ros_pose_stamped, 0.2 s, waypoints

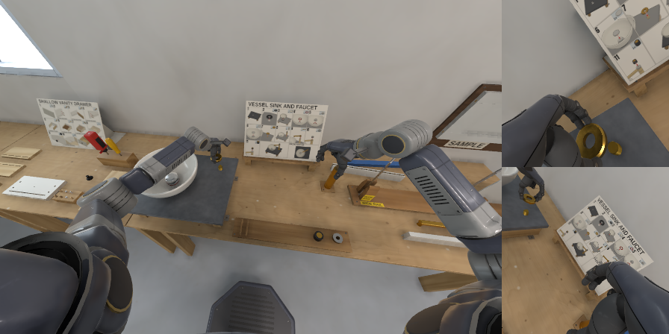R 518 -208 1103, 0 0 -100, 88 48 0, 70, tips 15 4 125, 23 89 126, 6 89 125, -10 40 66, -21 39 60. L 664 252 949, 1 0 -100, -100 -7 -1, 49, tips 15 -11 124, 24 -75 125, 6 -75 125, -10 -42 56, -22 -42 51. Base. Camera 112 10 1540, 65 8 -76, 13 -99 0
right_pose: {position: {x: 0.5176, y: -0.2076, z: 1.1032}, orientation: {x: -0.511, y: -0.859, z: 0.000, w: 0.001}}
right_gripper: {position: 0.0698}
right_thumb: {thumb_x: 0.0151, thumb_y: 0.0044, thumb_z: 0.1246}
right_index: {index_x: 0.0234, index_y: 0.0891, index_z: 0.1257}
right_middle: {middle_x: 0.0063, middle_y: 0.0893, middle_z: 0.1250}
right_ring: {ring_x: -0.0099, ring_y: 0.0401, ring_z: 0.0663}
right_little: {little_x: -0.0213, little_y: 0.0393, little_z: 0.0597}
left_pose: {position: {x: 0.6642, y: 0.2525, z: 0.9488}, orientation: {x: -0.730, y: 0.684, z: -0.007, w: 0.003}}
left_gripper: {position: 0.0488}
left_thumb: {thumb_x: 0.0146, thumb_y: -0.0113, thumb_z: 0.1242}
left_index: {index_x: 0.0241, index_y: -0.0748, index_z: 0.1252}
left_middle: {middle_x: 0.0063, middle_y: -0.0753, middle_z: 0.1250}
left_ring: {ring_x: -0.0099, ring_y: -0.0423, ring_z: 0.0562}
left_little: {little_x: -0.0219, little_y: -0.0418, little_z: 0.0510}
base: {forward: 0.0000, left: 0.0000, turn_left: 0.000}

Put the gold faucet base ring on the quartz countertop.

right_pose: {position: {x: 0.5178, y: -0.2077, z: 1.1032}, orientation: {x: -0.511, y: -0.859, z: 0.000, w: 0.002}}
right_thumb: {thumb_x: 0.0152, thumb_y: 0.0042, thumb_z: 0.1245}
right_index: {index_x: 0.0234, index_y: 0.0893, index_z: 0.1257}
right_middle: {middle_x: 0.0062, middle_y: 0.0894, middle_z: 0.1250}
right_ring: {ring_x: -0.0099, ring_y: 0.0401, ring_z: 0.0664}
right_little: {little_x: -0.0210, little_y: 0.0395, little_z: 0.0598}
left_pose: {position: {x: 0.6634, y: 0.2517, z: 0.9456}, orientation: {x: -0.730, y: 0.684, z: -0.006, w: 0.003}}
left_gripper: {position: 0.0340}
left_thumb: {thumb_x: 0.0157, thumb_y: -0.0267, thumb_z: 0.1225}
left_index: {index_x: 0.0235, index_y: -0.0679, index_z: 0.1243}
left_middle: {middle_x: 0.0062, middle_y: -0.0692, middle_z: 0.1234}
left_ring: {ring_x: -0.0100, ring_y: -0.0425, ring_z: 0.0560}
left_little: {little_x: -0.0214, little_y: -0.0414, little_z: 0.0513}
base: {forward: 0.0000, left: -0.0001, turn_left: 0.000}
